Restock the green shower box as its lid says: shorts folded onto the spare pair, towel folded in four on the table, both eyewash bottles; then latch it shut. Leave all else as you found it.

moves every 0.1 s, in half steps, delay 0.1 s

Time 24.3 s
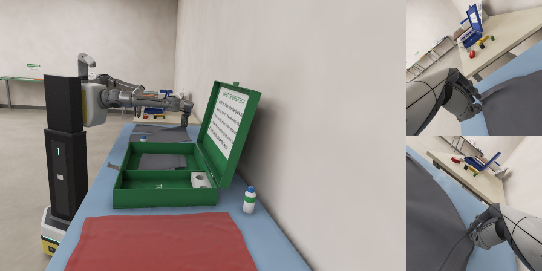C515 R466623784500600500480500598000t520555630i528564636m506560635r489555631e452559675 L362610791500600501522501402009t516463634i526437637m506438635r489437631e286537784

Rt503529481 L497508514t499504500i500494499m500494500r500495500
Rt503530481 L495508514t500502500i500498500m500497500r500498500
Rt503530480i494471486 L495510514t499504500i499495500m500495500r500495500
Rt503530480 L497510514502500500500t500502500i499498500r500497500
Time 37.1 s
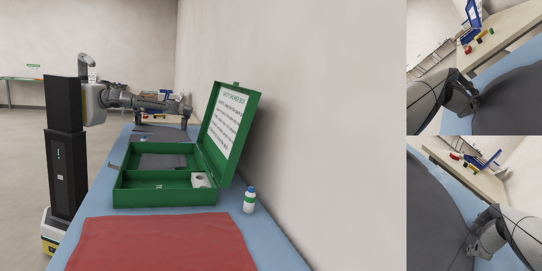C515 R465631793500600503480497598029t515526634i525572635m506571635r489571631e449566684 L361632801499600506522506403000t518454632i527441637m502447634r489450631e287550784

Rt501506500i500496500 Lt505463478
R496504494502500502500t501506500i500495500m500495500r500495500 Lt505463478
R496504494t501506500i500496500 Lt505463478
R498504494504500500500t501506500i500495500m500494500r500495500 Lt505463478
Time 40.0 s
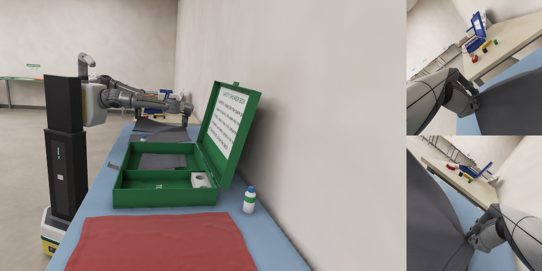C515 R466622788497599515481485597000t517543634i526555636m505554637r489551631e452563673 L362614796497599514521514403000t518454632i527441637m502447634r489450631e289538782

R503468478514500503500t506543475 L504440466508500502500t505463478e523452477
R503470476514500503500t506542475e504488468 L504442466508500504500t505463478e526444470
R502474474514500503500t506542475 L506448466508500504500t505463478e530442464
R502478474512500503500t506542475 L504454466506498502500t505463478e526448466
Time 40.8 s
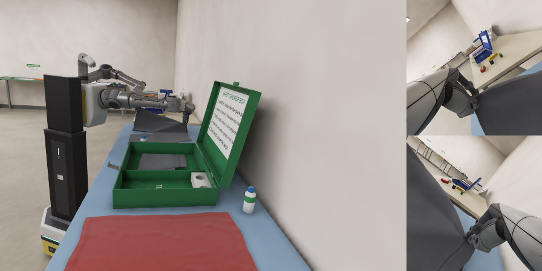C515 R468612781494594532482467593000t517544634i526555636m505554637r489551631e453557658 L364594784495597525521525406000t518454632i527441637m502447634r489451631e297516771

R498496498t506542475 L498496496500500500500t505463478
Rt506542475 Lt505463478
Rt506542475 Lt505463478
Rt506542475 Lt505463478
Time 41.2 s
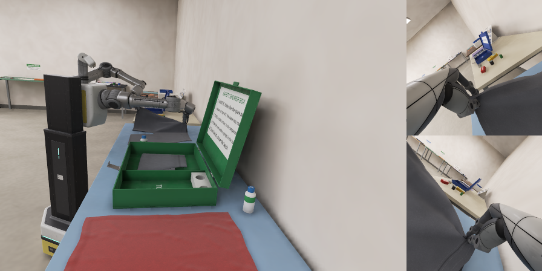C515 R468612780493594534482466592000t517544634i526555636m505554637r489551631e453557657 L365592783495597525521526406000t518454632i527441637m502447634r489450631e298514770

Rt506542475 Lt505463478
Rt506542475 Lt505463478
Rt506542475 Lt505463478
Rt506542475 Lt505463478
Rt506542475 Lt505463478 B499499500
Rt506542475 Lt505463478 B492495500
Rt506542475 Lt505463478 B480489500
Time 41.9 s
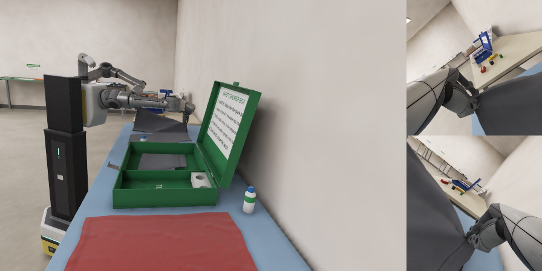C515 R468612779493594533482466592000t517544634i526555636m505554637r489551631e453557657 L365592782495597525521525406000t518454632i527441637m502447634r489450631e298514769

Rt506542475 L498494492t505463478 B468482500
Rt506542475 Lt505463478 B458477500
Rt506542475 L498494492502500500500t505463478 B451473500
Rt506542475 Lt505463478 B448470500
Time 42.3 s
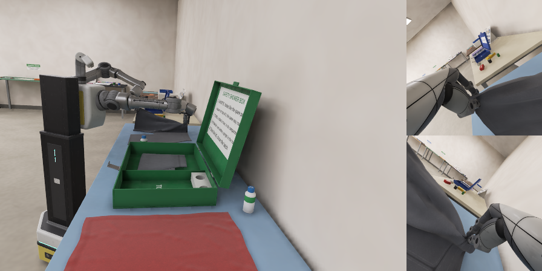C515 R471612762493594534482466592000t517544634i526555636m505554637r489551631e456557642 L368592765495597525521526406000t518454632i527441637m502447634r489450631e301513755

Rt506542475 Lt505463478 B448470500
Rt506542475 L498502504t505463478 B451472500
Rt506542475 Lt505463478 B457476499
Rt506542475 Lt505463478 B467481499
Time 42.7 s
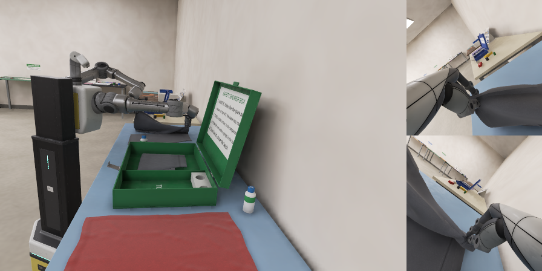C515 R476612738493594534482466592000t517544634i526555636m505554637r489551631e461557618 L373592741494597526521526406000t518454632i527441637m502447634r489450631e305514731

Rt506542475 Lt505463478 B479488500
Rt506542475 Lt505463478 B490495500
Rt506542475 Lt505463478
Rt506542475 Lt505463478
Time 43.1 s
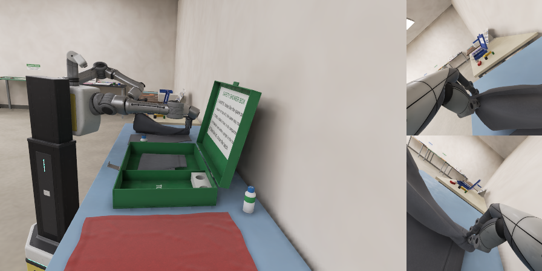C515 R478612729493594534482466592000t517544634i526555636m505554637r489551631e463557607 L374592732495597526521526406000t518454632i527441637m502447634r489451631e307514719

Rt506542475 Lt505463478
Rt506542475 Lt505463478
Rt506542475 Lt505463478
Rt506542475 Lt505463478
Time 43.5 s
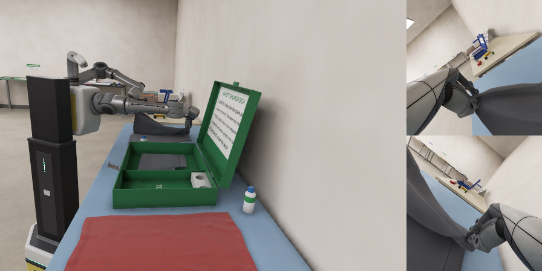C515 R478612729493594534482466592000t517544634i526555636m505554637r489551631e463557607 L374592732495597526521526406000t518454632i527441637m502447634r489450631e307514719

Rt506542475 Lt505463478
Rt506542475 Lt505463478
Rt506542475 Lt505463478
Rt506542475 Lt505463478
Rt506542475 Lt505463478
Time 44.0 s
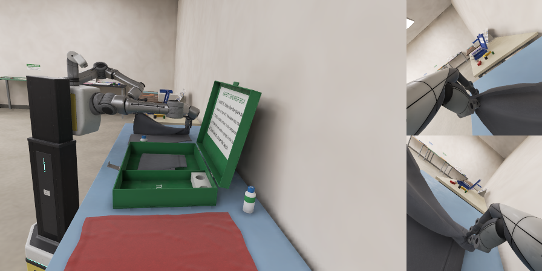C515 R478612729493594534482466592000t517544634i526555636m505554637r489551631e463557607 L374592732495597525521526406000t518454632i527441637m502447634r489450631e307514719

Rt506542475 Lt505463478
Rt506542475 Lt505463478
Rt506542475 Lt505463478
R496496500t506542475 Lt505463478
R496496502t506542475 Lt505463478 B499499500
R496498504t506542475 Lt505463478 B497498500
R496498506t506542475 Lt505463478 B496498500
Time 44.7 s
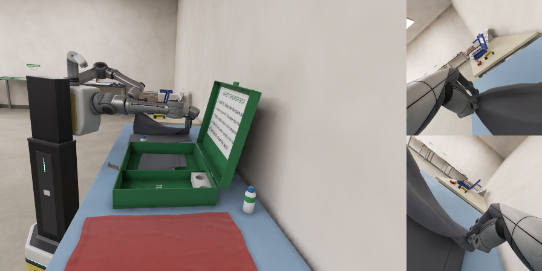C515 R478612730493594533482466592000t517544634i526555636m505554637r489551631e463557607 L374592732495597525521526406000t518454632i527441637m502447634r489450631e308514719

R494496508t506542475 Lt505463478 B495497500
R493494512t506542475 Lt505463478 B494496500
R493496516t506542475 Lt505463478 B493496500
R493498516t506542475 Lt505463478 B492495500
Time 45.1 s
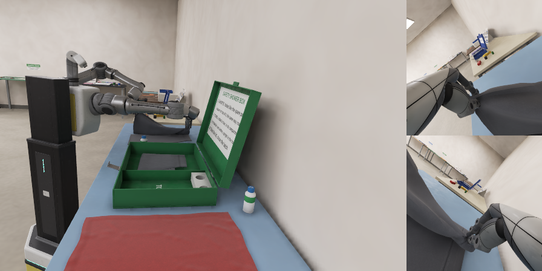C515 R478612729493594534482466592000t517544634i526555636m505554637r489551631e463558606 L375592729495597525521526406000t518454632i527441637m502447634r489450631e308514717

R493498518t506542475 Lt505463478 B491494500
R493496520t506542475 Lt505463478 B490494500
R491496523t506542475 Lt505463478 B489494500
R489496525t506542475 Lt505463478 B489493500
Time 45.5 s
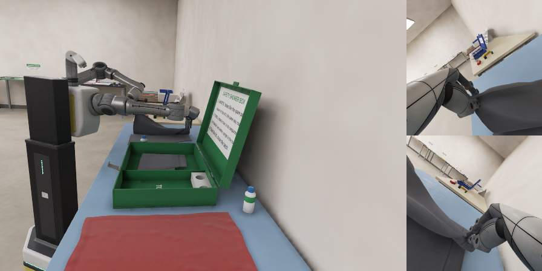C515 R478612729493594533482466592000t517544634i526555636m505554637r489551631e464560606 L376592725495597525521526406000t518454632i527441637m502447634r489450631e309514712

R490496527t506542475 Lt505463478 B488492500
R492498529t506542475 Lt505463478 B487492500
R492496529t506542475 Lt505463478 B487492500
R490494529t506542475 Lt505463478 B487492500
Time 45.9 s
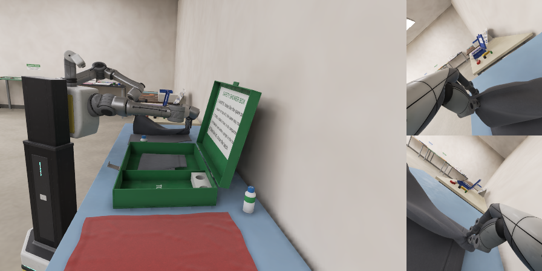C515 R478612730493594533482466592000t517544634i526555636m505554637r489551631e465562605 L377592719495597525521526406000t518454632i527441637m502447634r489450631e310514706

R490496531t506542475 Lt505463478 B486491500
R488498533t506542475 Lt505463478 B485491500
R492496531t506542475 Lt505463478 B485491500
R490496531t506542475 Lt505463478 B485491500
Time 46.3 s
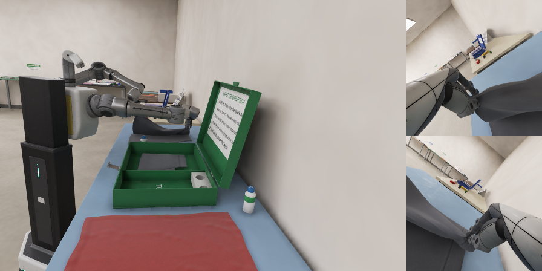C515 R478612730493594533482466592000t517544634i526555636m505554637r489551631e465564605 L379592712495597525521526406000t518454632i527441637m502447634r489450631e312514700

R490496531t506542475 Lt505463478 B486491500
R490498531t506542475 Lt505463478 B486491500
R490496531t506542475e490504541 Lt505463478 B486491500
R490496529t506542475 Lt505463478 B486492500
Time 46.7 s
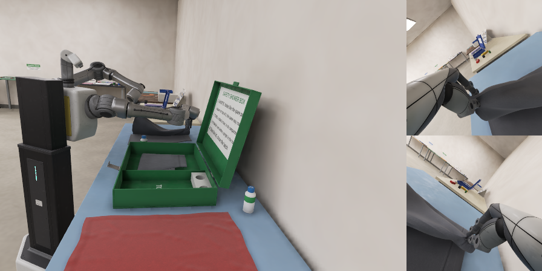C515 R478612730493594533482466592000t517544634i526555636m505554637r489551631e465566605 L380592705495597525521526406000t518454632i527441637m502447634r489450631e314514692

R488494529t506542475 Lt505463478 B487492500
R490496527t506542475 Lt505463478 B487492500
R492496529t506542475 Lt505463478 B488492500
R493498524t506542475 Lt505463478 B488493500
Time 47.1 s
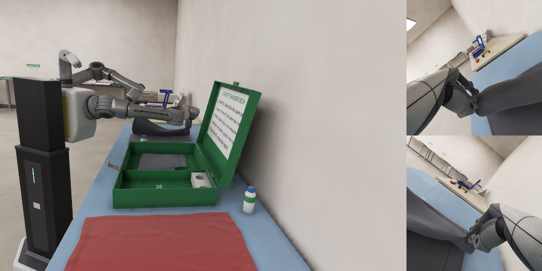C515 R478612730493594533482466592000t517544634i526555636m505554637r489551631e465567605 L382592698495597525521526406000t518454632i527441637m502447634r489450631e315514686

R491496523t506542475 Lt505463478 B489493500
R491496521t506542475 Lt505463478 B490494500
R491496519t506542475 Lt505463478 B491495500
R493498516t506542475 Lt505463478 B492495500
